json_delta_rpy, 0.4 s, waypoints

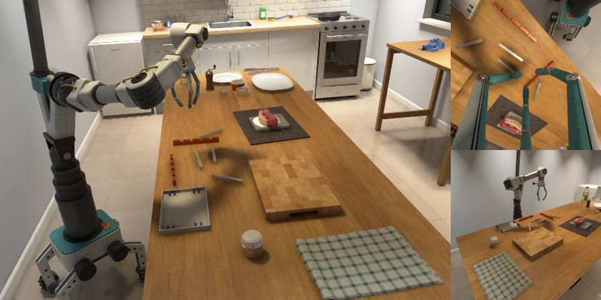R 440 -398 243, 0 0 -100, 40 91 0, 40, tips 0 -18 199, 27 16 199, -27 16 199. Base. Camera -413 -1568 783, 59 66 -47, 73 -68 -4

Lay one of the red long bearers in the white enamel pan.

{"arm": {"position": {"x": 11.1, "y": 11.8, "z": -23.3}, "rotation": {"roll": 0.1, "pitch": -0.3, "yaw": 23.8}, "thumb": {"thumb_x": 0.0, "thumb_y": -0.3, "thumb_z": 0.3}, "index": {"index_x": 0.1, "index_y": -0.1, "index_z": 0.0}, "middle": {"middle_x": -0.1, "middle_y": -0.1, "middle_z": 0.0}}}
